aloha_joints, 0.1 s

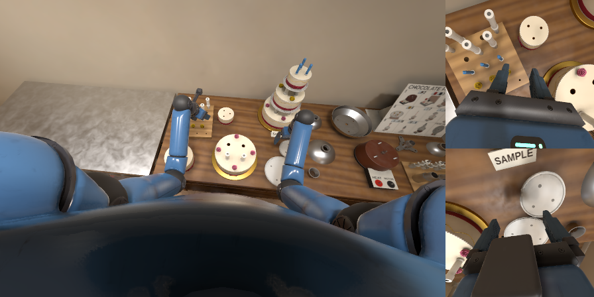R joints 11 15 93 0 -108 -11, 515 -300 110, 0 0 -100, 0 -100 0, 94. L joints 0 13 103 14 -89 152, 600 165 185, 45 -24 -86, -50 -86 -3, 44. Torso joints 710. Base. Camera 91 7 854, 42 5 -90, 11 -99 0
[0.006, 0.227, 1.805, 0.241, -1.549, 2.654, 0.47, 0.191, 0.260, 1.618, 0.000, -1.877, -0.191, 1.00, 0.710, 0.000, 0.000, 0.000]

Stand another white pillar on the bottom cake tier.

[0.063, 0.307, 1.656, 0.242, -1.440, 2.662, 0.47, 0.191, 0.260, 1.618, 0.000, -1.878, -0.191, 1.00, 0.710, 0.000, 0.000, 0.000]
